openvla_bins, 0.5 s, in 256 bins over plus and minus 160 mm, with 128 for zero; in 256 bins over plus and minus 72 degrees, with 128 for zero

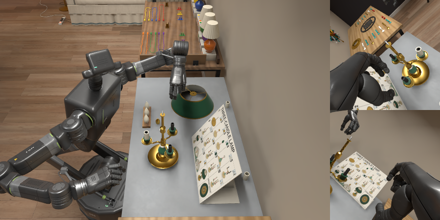R -179 264 1033, 62 29 73, 63 -74 -25, 37, tips 15 11 113, 15 83 114, 6 44 74, -10 40 66, -21 39 59. L 45 -81 1307, 0 74 67, 13 -67 73, 38, tips 15 -21 124, 24 -73 125, 6 -73 125, -10 -40 66, -21 -39 60. Base. Camera 1197, 0 -73 -69

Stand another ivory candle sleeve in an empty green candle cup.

128 128 128 128 128 128 98 128 128 128 128 128 128 128 128 128 128 128 128 128 128 128 192 92 166 129 106 107 101 128 128 128 128 128 128 128 128 128 128 128 128 128 128 128 128 128 128
